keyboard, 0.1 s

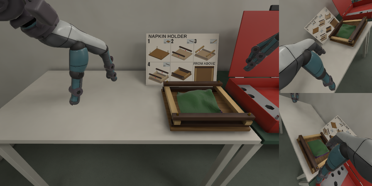R 389 173 335, 0 100 1, -57 -1 82, 119, tips 21 -13 152, 30 128 154, 5 130 155. L -121 198 317, 0 100 0, -50 0 -86, 119, tips 22 14 152, 30 -124 155, 5 -130 155. Base. Head 0 35. Camera 433, 0 58 81, 100 0 0

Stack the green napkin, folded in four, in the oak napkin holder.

esc
